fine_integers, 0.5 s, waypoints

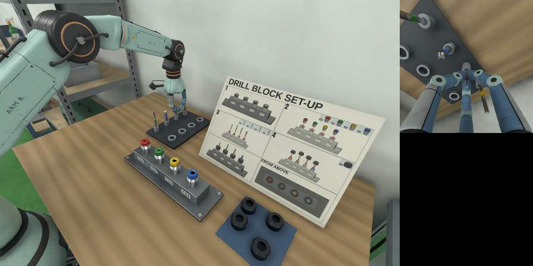R 609 48 67, 0 0 -100, 91 40 0, 4, tips 0 -9 147, 9 6 147, -9 5 147. Base. Camera 107 -513 481, 62 51 -59, 65 -76 1
60872,4768,6708,-17114,-26290,17,388,0,-901,14683,906,559,14683,-874,519,14683,0,0,0

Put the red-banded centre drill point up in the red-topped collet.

60401,4546,9368,-17113,-26289,17,0,0,-429,14426,284,150,14331,-254,120,14325,14,-4,-1
